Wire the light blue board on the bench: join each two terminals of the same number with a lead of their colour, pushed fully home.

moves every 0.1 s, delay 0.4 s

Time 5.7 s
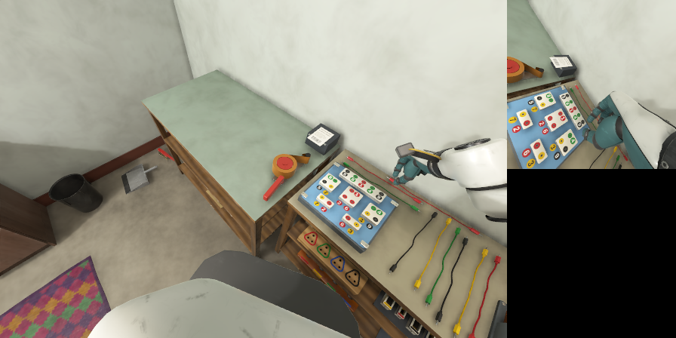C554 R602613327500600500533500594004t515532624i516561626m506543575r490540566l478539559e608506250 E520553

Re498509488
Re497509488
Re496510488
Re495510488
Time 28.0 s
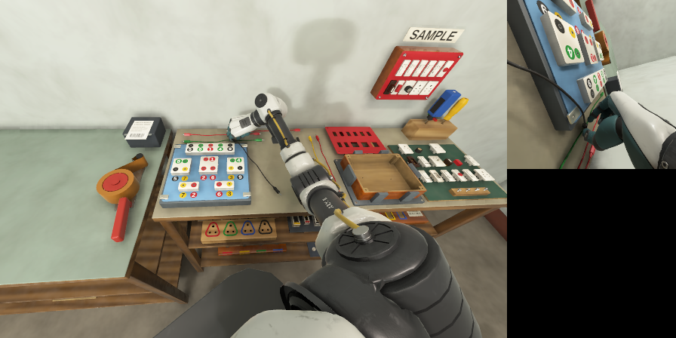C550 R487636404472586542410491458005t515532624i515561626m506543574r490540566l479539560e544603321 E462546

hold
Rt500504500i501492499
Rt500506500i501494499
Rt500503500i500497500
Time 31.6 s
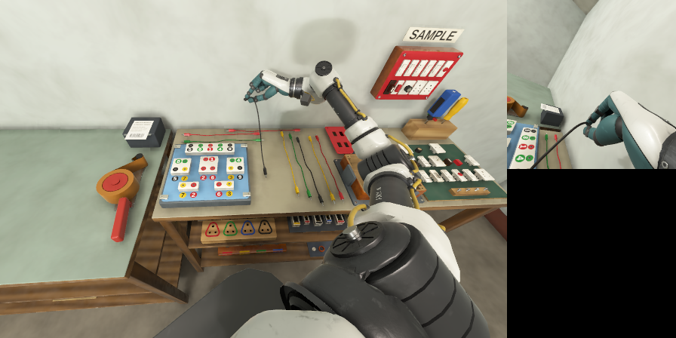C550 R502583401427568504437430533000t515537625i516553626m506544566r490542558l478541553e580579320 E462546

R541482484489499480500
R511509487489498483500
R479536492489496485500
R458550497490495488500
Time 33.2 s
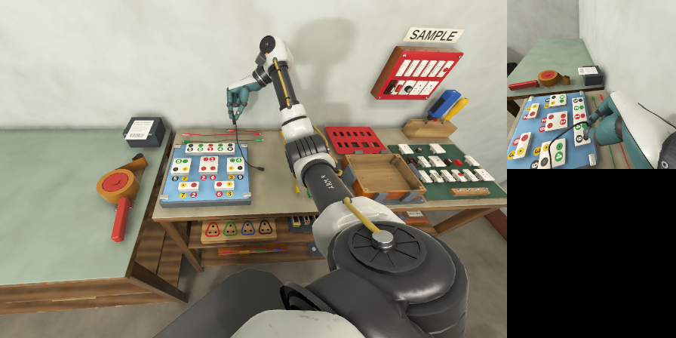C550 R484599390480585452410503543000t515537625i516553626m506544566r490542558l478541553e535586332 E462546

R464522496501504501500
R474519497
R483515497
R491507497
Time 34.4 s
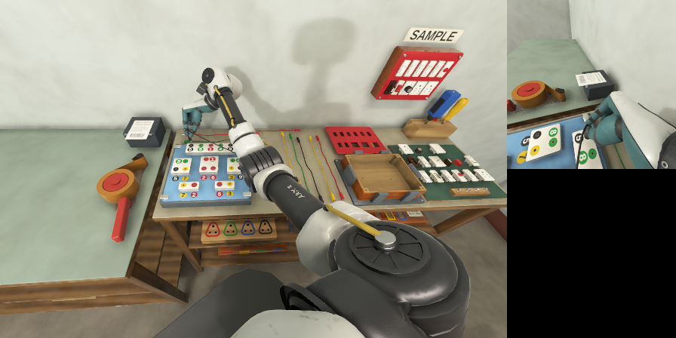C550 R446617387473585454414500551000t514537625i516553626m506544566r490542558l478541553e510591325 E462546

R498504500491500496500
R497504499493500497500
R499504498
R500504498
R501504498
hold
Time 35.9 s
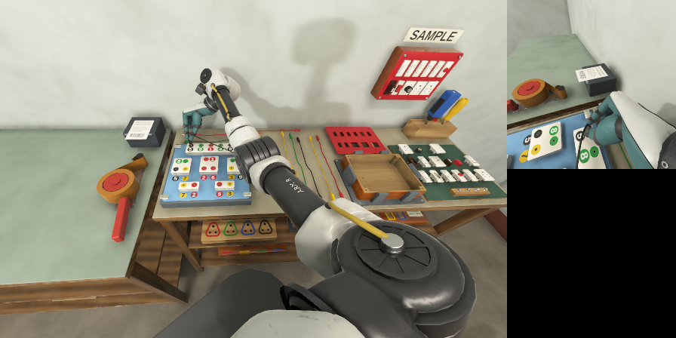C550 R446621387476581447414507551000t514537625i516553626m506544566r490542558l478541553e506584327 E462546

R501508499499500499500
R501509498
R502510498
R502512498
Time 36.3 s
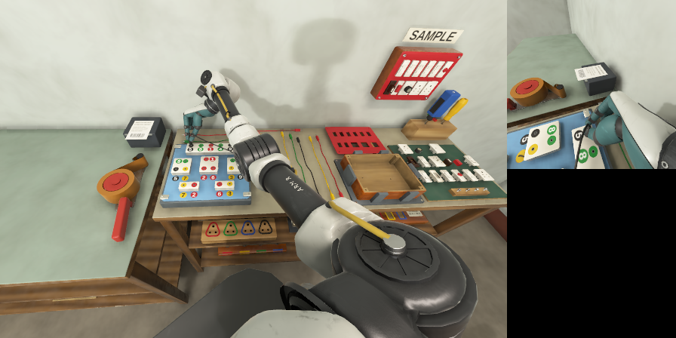C550 R445622388475581447414507551000t515536625i517552626m506544565r490543558l478541553e506583328 E462546

hold
R502511498
hold
hold
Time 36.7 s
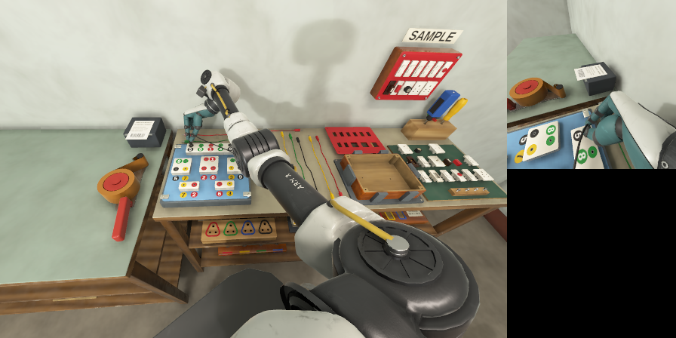C550 R445623389475581447414507550000t517535625i518551625m506544565r490543558l478541553e505580329 E462546

R502512497
R502513497
R502514497
R502515497
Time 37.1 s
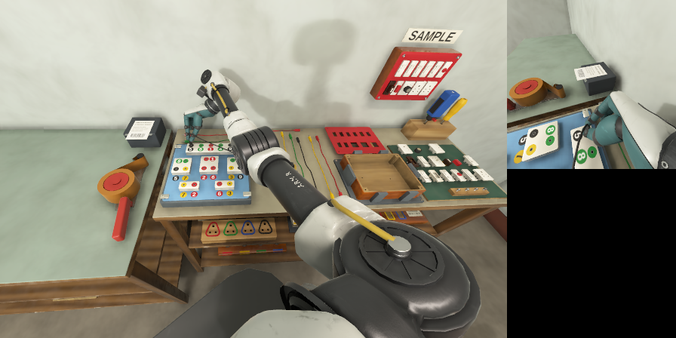C550 R445623389475581447414507550000t517535625i518550625m506544565r490543558l478541553e505579330 E462546

hold
hold
R502507498
R501504498
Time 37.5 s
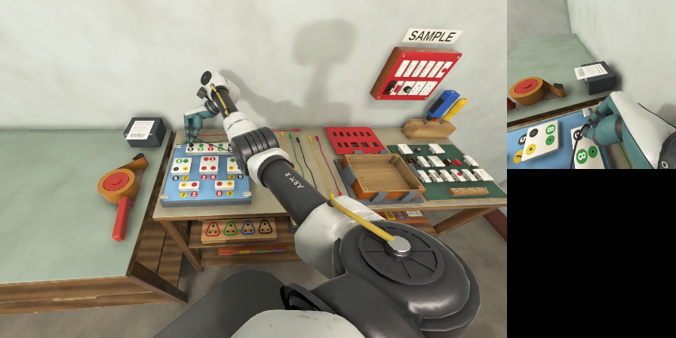C550 R445624389475581447414507550000t518534626i518550625m506544565r490543558l478541553e505579329 E462546

R501501498
R500498498
R500497498
R500497498t499513496m500500499
Rt499510497i500497499m500500501r500499501l501499501
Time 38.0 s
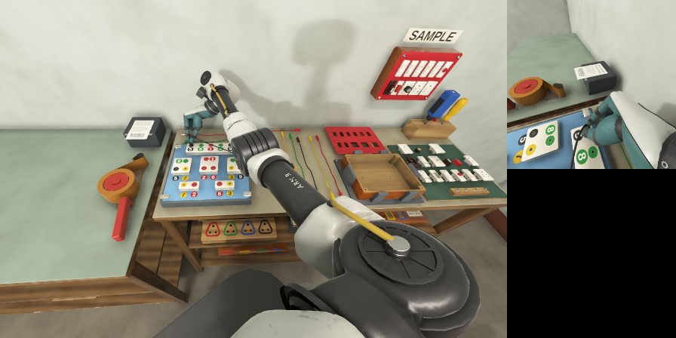C550 R445624389476581446414508550000t518534626i518550625m506544565r490543558l478541553e505579329 E462546

Rt499503498i499505500m500499505r500498504l501499504
Rt499499499i498510500m500500506r500497505l501498505
Rt499498499i498512500m500500506r500499506l500499504
Rt499499499i499511498m500500505l500499503
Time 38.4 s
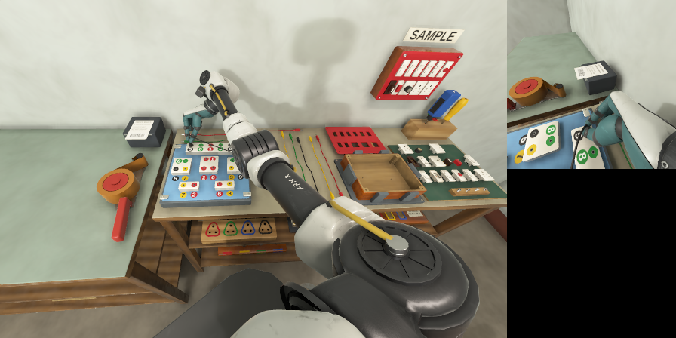C550 R445623388476581446414508550000t516534626i518550625m506544565r490543558l478541553e505581328 E462546

Ri500505499r500500502
Ri500501500r500500501
Rt499501500l500500501
hold
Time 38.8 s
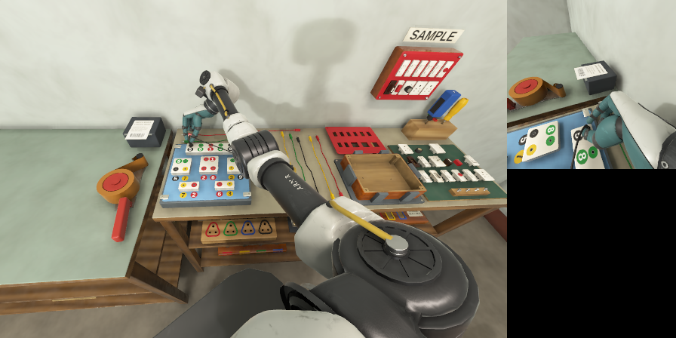C550 R445623388476581446414508550005t516532625i516559625m506544572r490540564l479539558e505581328 E462546

Rt500501500
hold
R501496498
R502488498
R504480498501501499500
R514477498501503494500
R526480497502505489500
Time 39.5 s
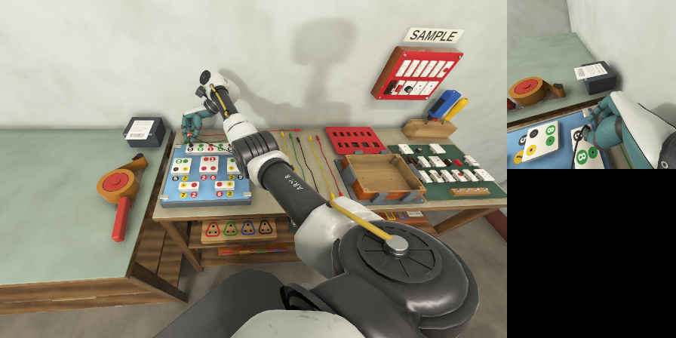C550 R445623388476581446414508550006t515532624i516562625m506544574r490540566l479539560e505581328 E462546

R536485496505509485500
R541491495507512482500
R542494494509515482500
R540495494510516482500
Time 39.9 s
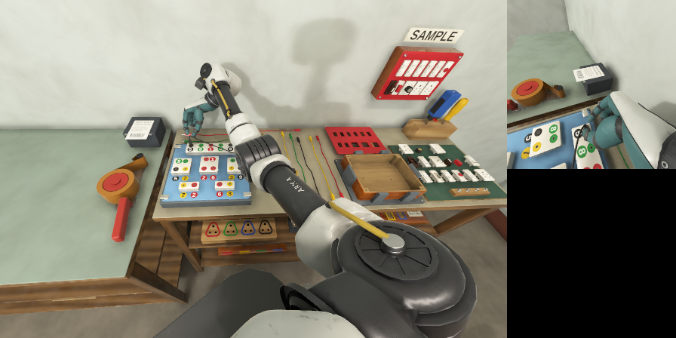C550 R449616388479583448416512553006t515532624i516562625m506544574r490540566l479539560e507584327 E462546

R540496495511517483500
R538496495511518484500
R539497495511518484500
R538497495512518484500
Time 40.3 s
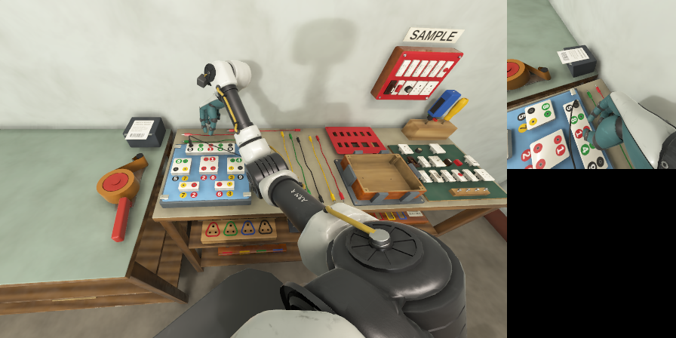C550 R466613387492592461432523570006t515532624i516562625m506544574r490540566l479539560e514595323 E462546

R538498495513518484500
R538501495513518485500
R539507495513518485500
R538514495513517485500
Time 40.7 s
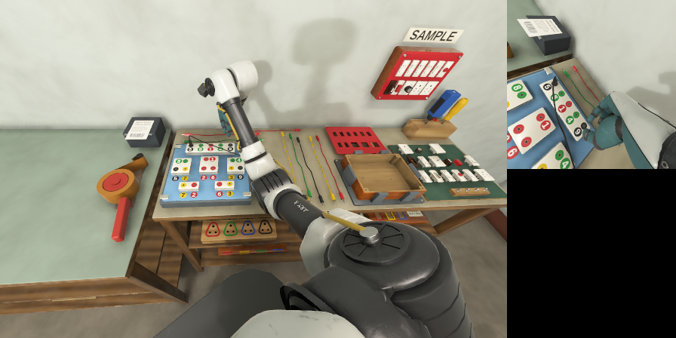C550 R483613387505597477459523588006t515532624i516562625m506544574r490540566l479539560e518604318 E462546

R532519496511514488500
R527524497508511490500
R521522498505506494500
R514518498502502497500
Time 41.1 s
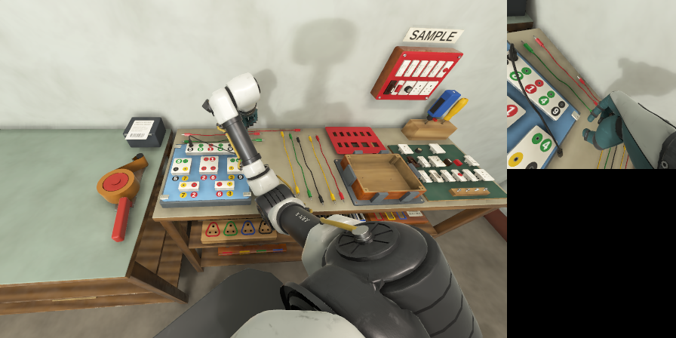C550 R500615386521597493487510599006t515532624i516562625m506544574r490540566l479539560e521612311 E462546

R507508498
hold
R500498499
hold
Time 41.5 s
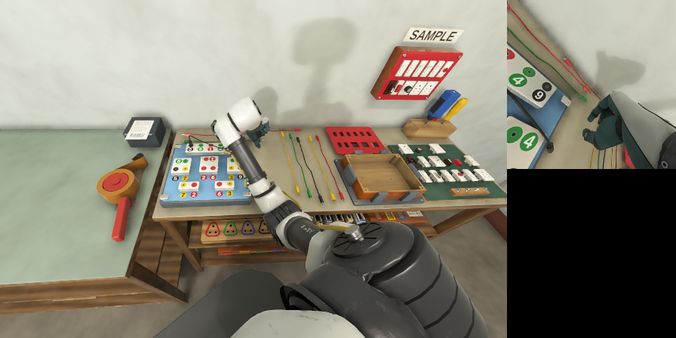C550 R511624385532595499501501600006t515532624i516562625m506544574r490540566l479539560e527619303 E462546

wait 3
R499498491499500502500
R499498484497501505500
R499499480492501509500
R499500479489501511500
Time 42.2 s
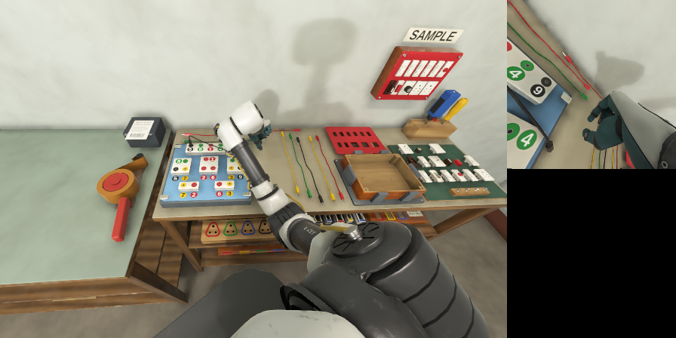C550 R512626385532595499501501600006t515532624i516562625m506544574r490540566l479539560e530620302 E462546

R499503481491501508500
R499504484
R498502490
hold
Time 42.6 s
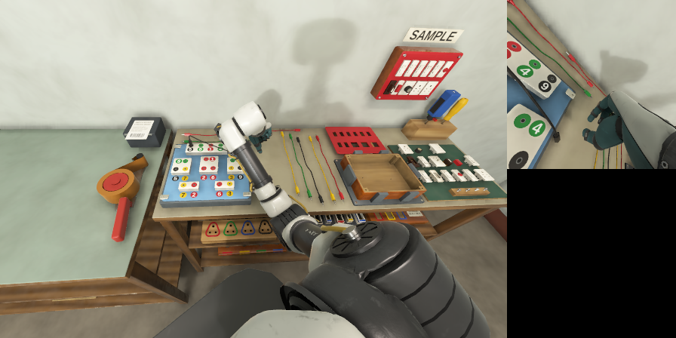C550 R512626380525597494502506600006t515532624i516562625m506544574r490540566l479539560e533621302 E462546

hold
R500498499
hold
hold
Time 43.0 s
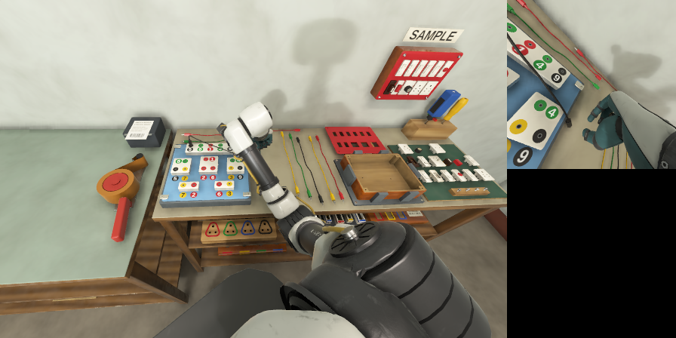C550 R511628374519597486502514599006t515532624i516562625m506544574r490540566l479539560e536622300 E462546

hold
R494503498
R489508497
R486511497
R487510497500499500500
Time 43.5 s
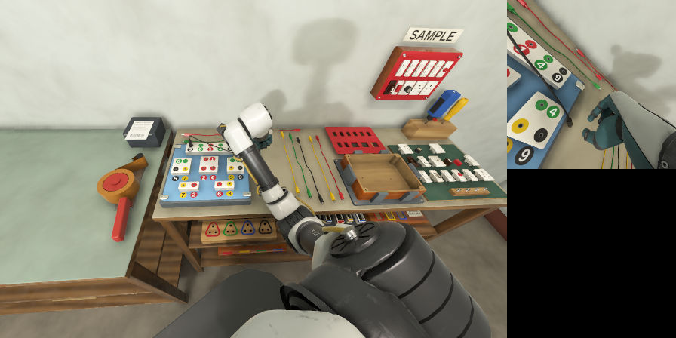C550 R511628374519597486502514599006t515532624i516562625m506544574r490540566l479539560e536622300 E462546

R488508497
R491507497
R494504498
R497502499
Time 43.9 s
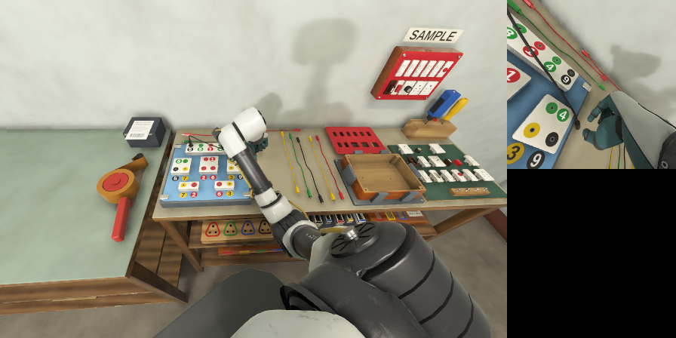C550 R507632373519597486502514599006t515532624i516562625m506544574r490540566l479539560e532623298 E462546

R498500499
hold
Rt501503499i500498499l500500499
Rt501504499i500497499m500500497r500500498l501501498
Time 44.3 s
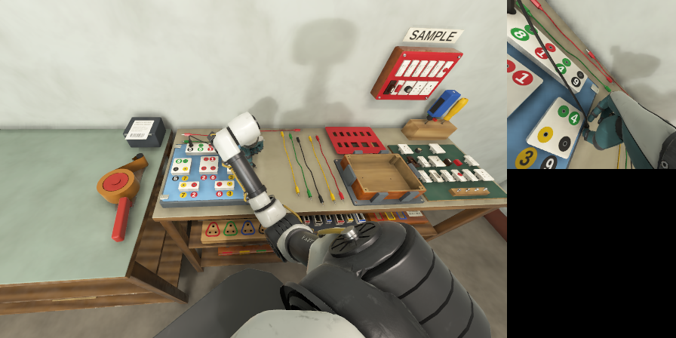C550 R504635373519597486501514599006t515532624i516562625m506544574r490540566l479539560e528624296 E462546

Rr500500497l501500497
Rm500500497l501500497
Rm500500497r500501498l500500498
R499497499m500500497r499501498
R499495499l500501499
R500491498
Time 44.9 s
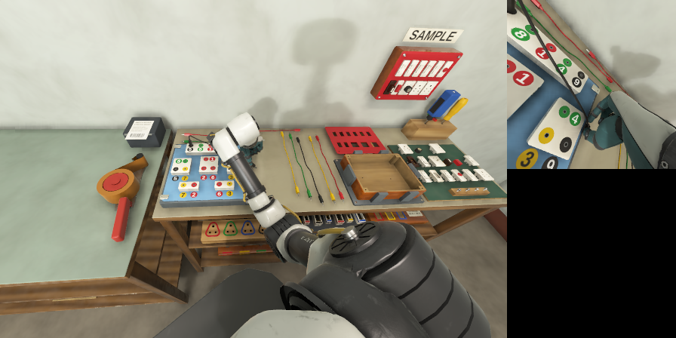C550 R503635373519597486501514599002t514534624i516560624m506544572r490540564l479539558e528624295 E462546

R500486498
R500483499
R500488499
R500494499t500501501i500500501m500500506r500499505l500499504
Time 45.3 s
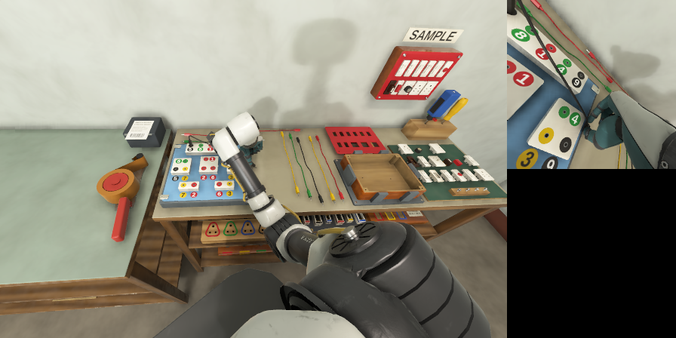C550 R503634373519597486501514599001t514536623i516559624m506544569r490541561l479540556e527624296 E462546

hold
Rt500502501i500499501
Rt500504500i500497500m500500501
Rt500504500i500496500
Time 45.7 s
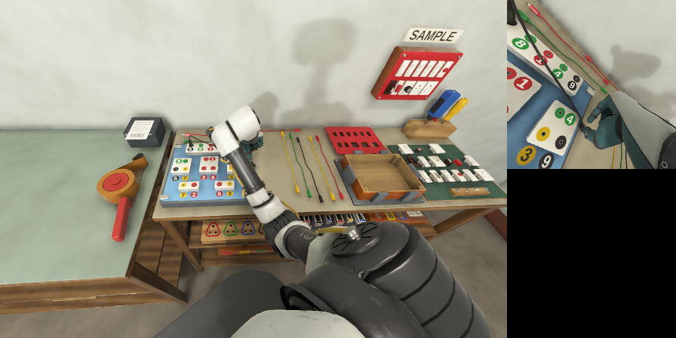C550 R503630373518597486501514599000t515536623i516559624m506544569r490541561l479540555e527623298 E462546

Rt500505500i500496500
R503498499t500493500i499505500
R515497501
R522497502t500492500
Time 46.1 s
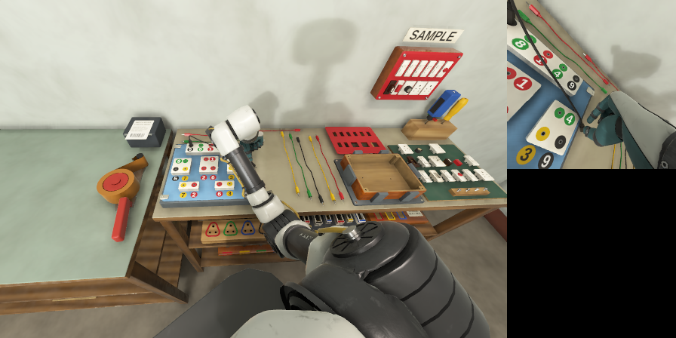C550 R503629373519597486501514599000t515538624i516558625m506544574r490540566l478539559e527623298 E462546

R516497501
R505498499
hold
hold
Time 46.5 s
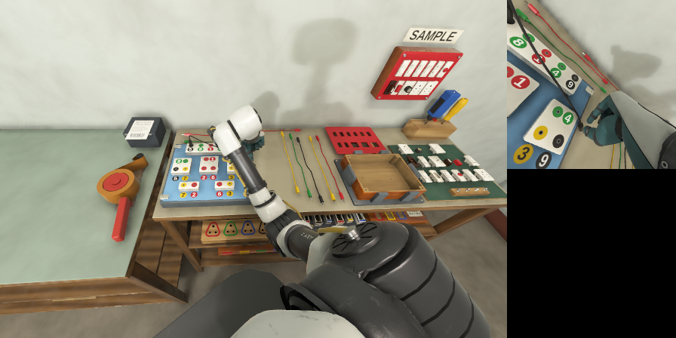C550 R506629373519597486501514599001t515536624i516559625m506544574r490540566l478539559e530623299 E462546

hold
hold
hold
hold
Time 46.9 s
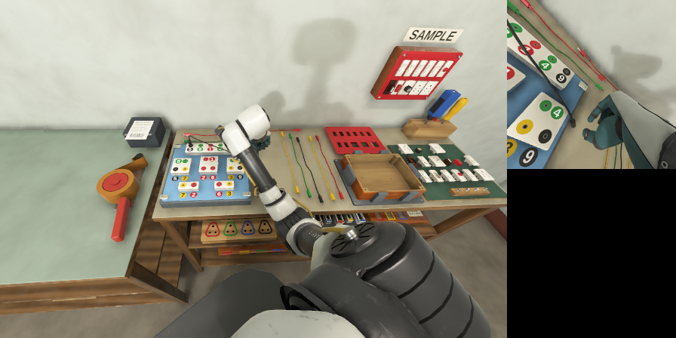C550 R510629373518597486501514599005t515532624i515561625m506544574r490540566l478539559e535622299 E462546

R492504497504503499500
R485510495508506498500
R483511495
R488507497
R494504499501500500500
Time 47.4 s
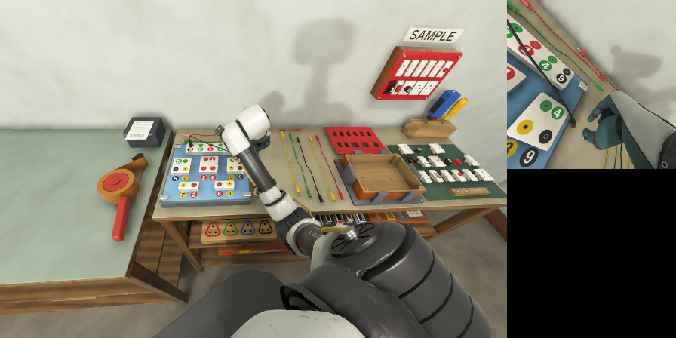C550 R510629373519597486502514599005t515532624i515561625m506544574r490540566l478539559e535622299 E462546

R497502499
hold
hold
Rt501506500i501496500
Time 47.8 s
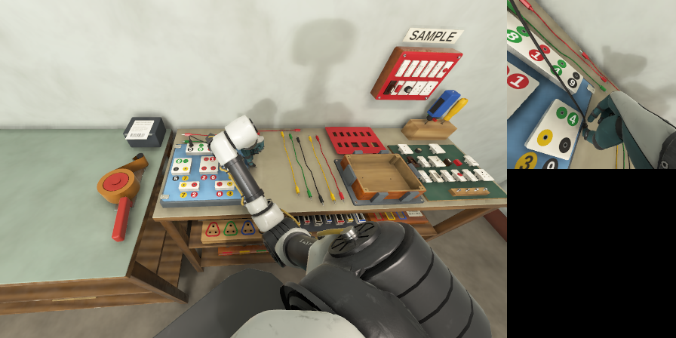C550 R504634373520598491506507600005t515532624i515561625m506544574r490540566l478539559e527625293 E462546

hold
Rt501506500i501496500
Rt501506500i500496500
Rt501505500i500496500
Rt501502500
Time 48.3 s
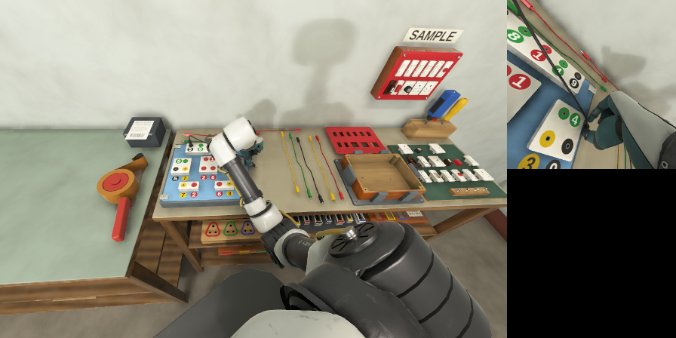C550 R503634373520598492506507600004t514533625i516561625m506544574r490540566l478539559e526626292 E462546

Rt502505498i501496498m500500499r500500499
Rt502506498i501496498m500500497r500500497l501500498
Rt502507498i501495499
Rm500500497r500500497l501500497
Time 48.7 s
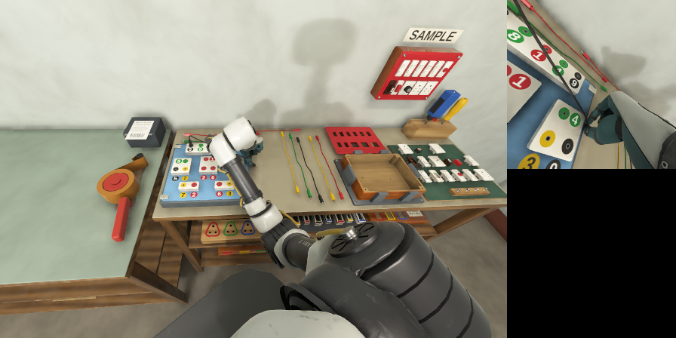C550 R503634373520598492506507600000t514539625i516557626m506544574r490540566l478539559e526626292 E462546

R499497499m500500497r500501498
R499495499
R500492499r500501498l500501499
R500486499
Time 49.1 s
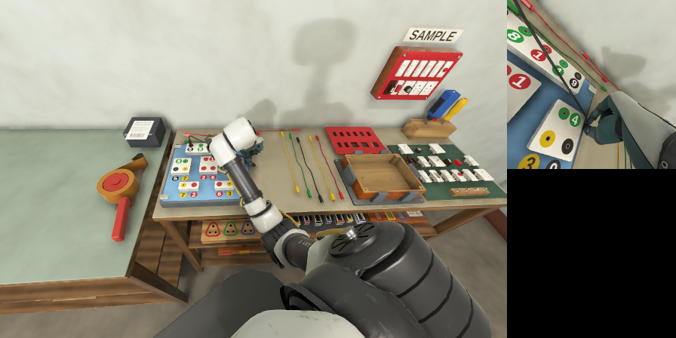C550 R503634373520598492506507600000t514540625i516556626m506544572r490540564l479539558e526626292 E462546

R500483498
R500488498t500503499i500497499m500500499
R500495499
hold
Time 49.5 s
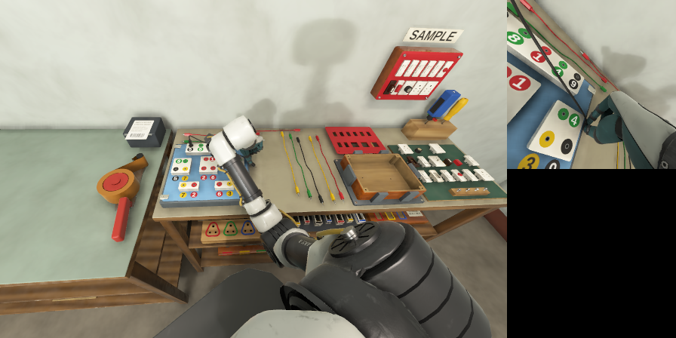C550 R503633373520598492506507600000t515541624i517555626m506544569r490541562l479539556e526625293 E462546

hold
hold
Rt501504499i501495498l500500499
R506498498t501503499i501496498
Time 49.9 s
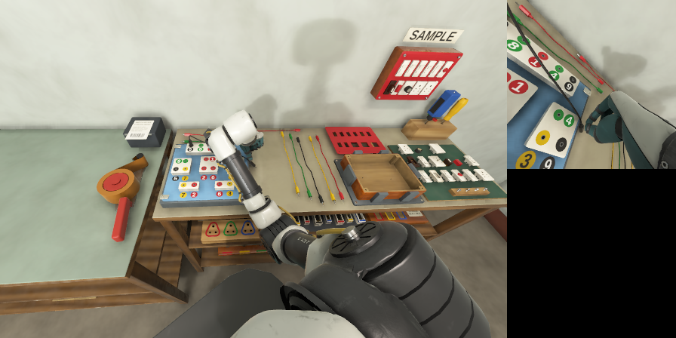C550 R503629373520598492506507600000t515543624i516554626m506544568r490541561l479540555e525624295 E462546

R518497498t501498500i500501499m500500502r500500502l500500502
R520496499t500492500i499506500m500500505r500498503l501498503
R511497499t500490500i499507500m500500505r500498504l501498503
Ri499506501m500499503r500500502l501499503
Rm500500502r500500502
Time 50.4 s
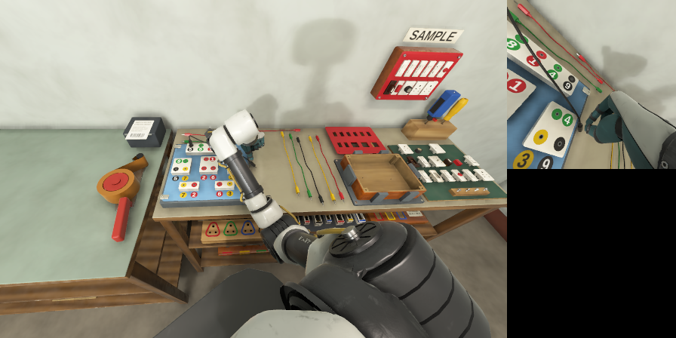C550 R505629372520598492507507600000t515542624i517554625m506544568r490541560l478540554e526624295 E462546

Rr500501501
Rr500501501l500501501
R501498499
hold
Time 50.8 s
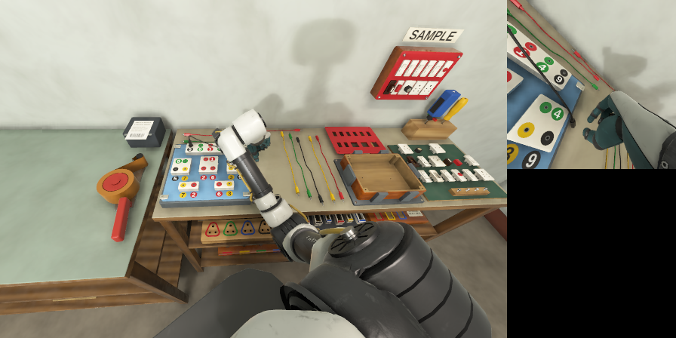C550 R509629373519598492506507600004t515533624i516561625m506543574r490540564l479538559e532624296 E462546

hold
hold
hold
hold
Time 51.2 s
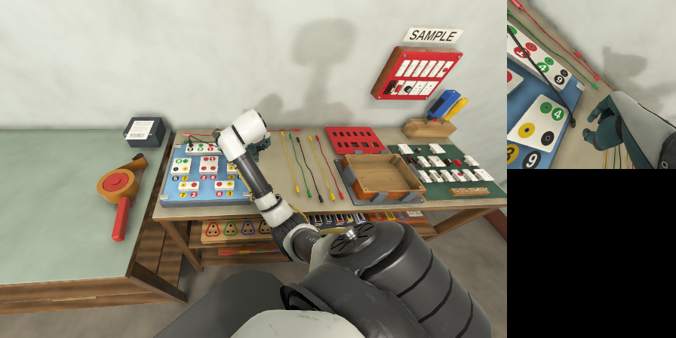C550 R509628373520598492506507600005t515532624i515561626m506544574r490541566l479539560e532624296 E462546

R499499499
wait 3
Rt500494501i500506500
hold
Rt500495500
hold
hold
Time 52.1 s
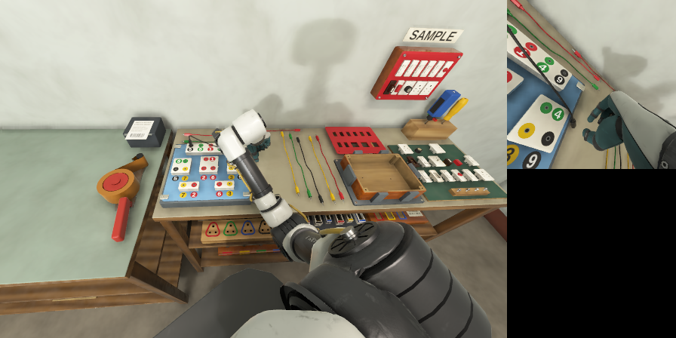C550 R509629373520598492506507600005t515532624i515561626m506544574r490541566l479539560e532624296 E462546

hold
R499501498499500502500
R497507499497498505500
R496511500496497508500
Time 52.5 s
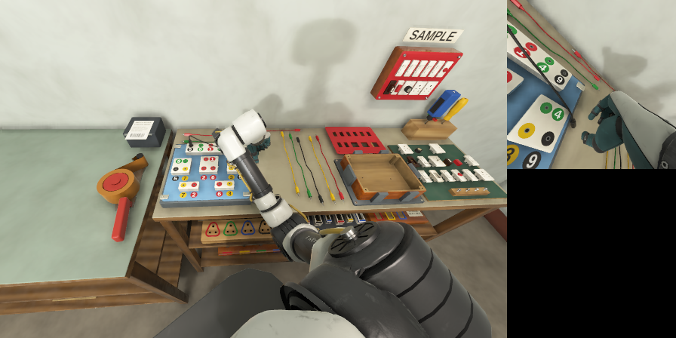C550 R509629373520598492506507600014t515526624i516567626m506544574r490541566l479539560e532624296 E462546

R495512500496496509500
R494510499497497508500
R493508498
R492505498
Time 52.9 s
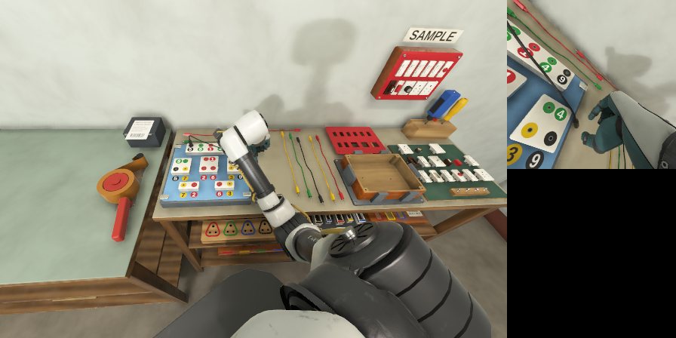C550 R508631373515598489504510599014t515526624i516567626m506544574r490541566l479539560e534624296 E462546

R494503498
R497500499
hold
hold
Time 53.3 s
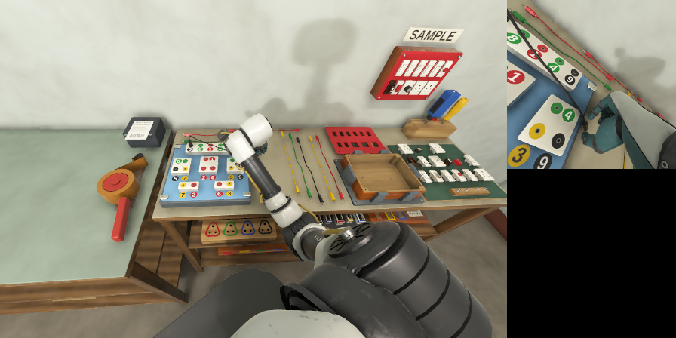C550 R505636372507599486500514599014t515526624i516567626m506544574r490541566l479539560e539624296 E462546

Rt500505500i500494500
hold
Rt500505500i500494499
Rt500504500i500493500
Rt500503500
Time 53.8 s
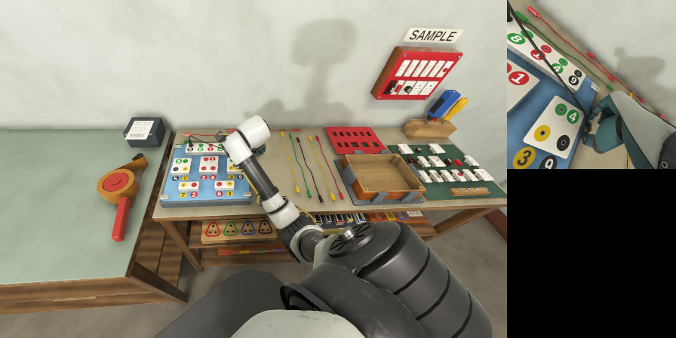C550 R505637372507599486500514599014t515526624i516567626m506544574r490541566l479539560e538625295 E462546

Rt500504500i501495500
Rt500504500i501493499
Rt501508498i502490497m500500499r500500499l500500499
Rt502517494i503481492m500500497r500500497l500500497
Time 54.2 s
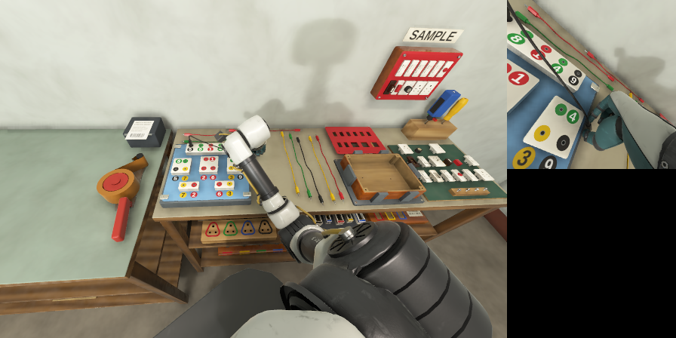C550 R505637372507599486500514599005t515532624i516560626m506544574r490541566l479539560e538625295 E462546

Rt503525489i505475487
Ri505476488m500500497r500500497l501500497
Rt503526489i505475488m500500497r500500497
Rm500500497l501501498
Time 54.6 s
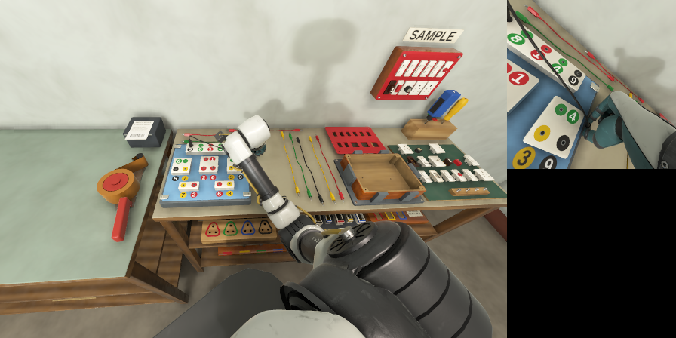C550 R504637373507599486500514599001t515533625i516556626m506544574r490541566l479539560e537625295 E462546

R500495499m500500497r500500497l500501498
R500491499
R499486499m500500497r500501497l500500498
R499483498
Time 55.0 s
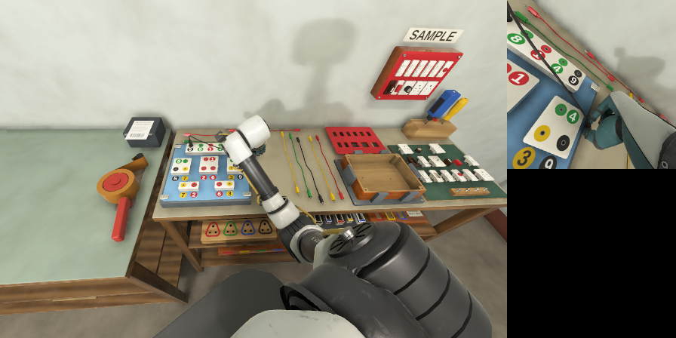C550 R505637372507599486500514599000t515534624i516554625m506544570r490540562l479539556e538625295 E462546

R500488498m500500497r500501498l500501498
R500494499
Rm500501498r499501499
hold
